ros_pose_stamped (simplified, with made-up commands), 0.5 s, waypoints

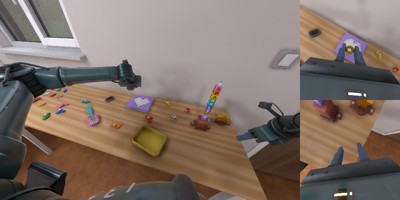R 467 -306 103, 31 20 -93, 56 -83 1, 42. L 600 269 194, 69 21 -69, 28 -96 -1, 26. Base. Head 16 38. Camera 112 24 497, 76 22 -61, 28 -96 0
right_pose: {position: {x: 0.4673, y: -0.3064, z: 0.1034}, orientation: {x: -0.939, y: -0.288, z: -0.182, w: 0.051}}
right_gripper: {position: 0.0418}
left_pose: {position: {x: 0.5997, y: 0.2692, z: 0.1936}, orientation: {x: -0.910, y: -0.131, z: -0.389, w: 0.059}}
left_gripper: {position: 0.0257}
base: {forward: 0.0000, left: 0.0000, turn_left: 0.000}
head: {pan: 0.279, tilt: 0.656}

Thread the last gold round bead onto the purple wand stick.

right_pose: {position: {x: 0.4673, y: -0.3063, z: 0.1034}, orientation: {x: -0.939, y: -0.288, z: -0.182, w: 0.051}}
left_pose: {position: {x: 0.5805, y: 0.1489, z: 0.2357}, orientation: {x: -0.914, y: -0.095, z: -0.391, w: 0.044}}
left_gripper: {position: 0.0231}
base: {forward: 0.0000, left: -0.0001, turn_left: 0.000}
